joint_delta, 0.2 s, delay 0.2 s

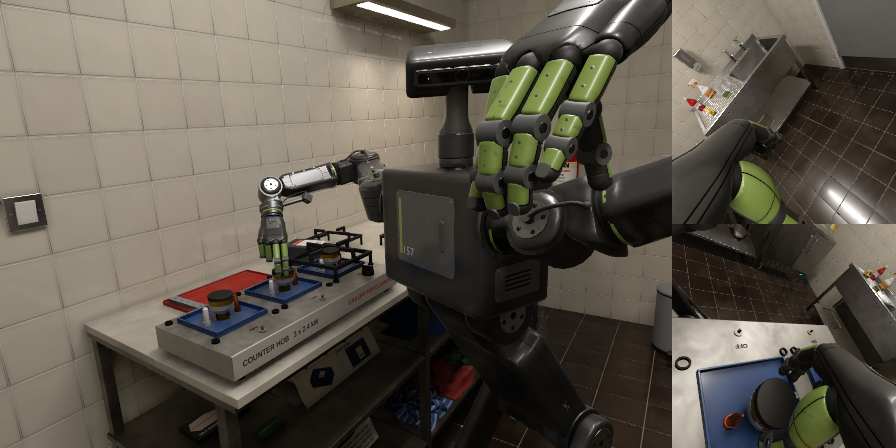R joints 74 119 -81 114 132 -74 -82, 221 -446 995, 0 0 -100, 35 94 0, 69, tips 15 5 125, 24 89 126, 6 89 126, -10 40 65, -22 40 58. L joints 26 115 16 100 115 -90 16, 324 427 1302, 0 0 -100, -100 0 0, 96, tips 15 12 123, 21 -106 124, 4 -106 125, -13 -107 122, -28 -104 102. Torso joints 428. Base. Camera 598 635 1350, -44 -87 -21, -88 46 -6

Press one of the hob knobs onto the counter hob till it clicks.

R503504553496515456530501t500500500i500500500m500500500r500500501l500499501 B500500500
